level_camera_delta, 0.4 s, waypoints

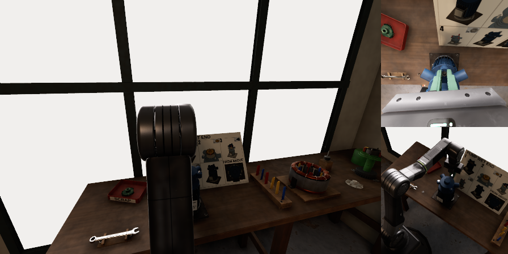R -29 366 640, 0 100 0, 94 0 33, 12. Base. Camera 1350, 0 30 95, 100 0 0

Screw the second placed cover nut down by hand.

R500500501500608500488 B500500500
